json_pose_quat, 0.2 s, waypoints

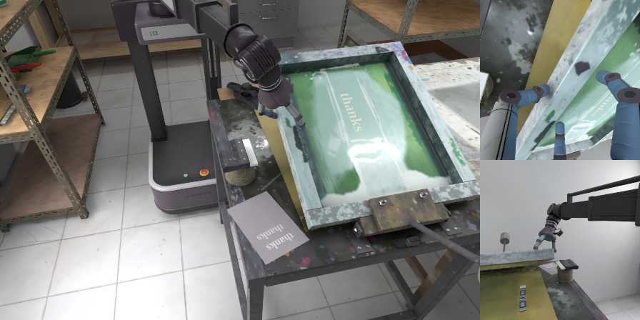R 695 284 162, -34 39 -85, 16 92 36, 95, tips 0 -26 146, 61 35 147, -60 35 146. Camera 1416 21 678, -72 13 -68, 20 98 -2
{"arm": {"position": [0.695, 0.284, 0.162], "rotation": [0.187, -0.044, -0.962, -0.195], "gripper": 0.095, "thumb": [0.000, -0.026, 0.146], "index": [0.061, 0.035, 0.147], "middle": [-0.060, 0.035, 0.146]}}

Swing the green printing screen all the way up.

{"arm": {"position": [0.708, 0.284, 0.180], "rotation": [0.208, -0.062, -0.941, -0.260], "gripper": 0.079, "thumb": [0.000, -0.005, 0.137], "index": [0.060, 0.035, 0.146], "middle": [-0.061, 0.035, 0.146]}}
